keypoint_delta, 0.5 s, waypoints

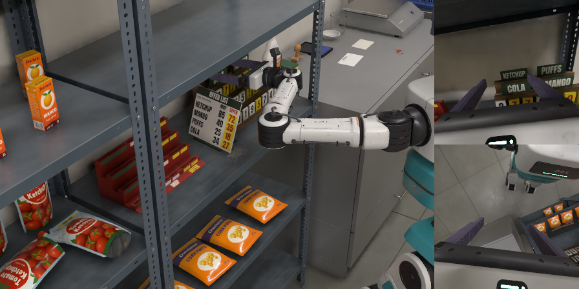R 713 694 1754, 0 100 0, -93 0 -37, 128. L 1 846 1820, -82 9 56, 57 0 82, 116. Base. Camera 1040, -1 53 85, 100 3 0

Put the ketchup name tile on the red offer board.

R500500500500500500500500500 L451510564502499502501499503 B500500500
